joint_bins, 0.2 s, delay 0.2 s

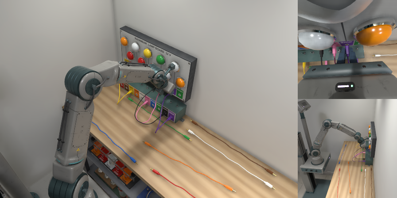R joints -26 26 -26 95 17 28 -7, 697 63 166, 57 0 -82, 1 -100 0, 12. Torso joints 454. Base. Camera -47 -486 960, 54 50 -68, 69 -72 1

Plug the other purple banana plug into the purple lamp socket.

128 129 128 126 128 126 129 1 128 128 128 128
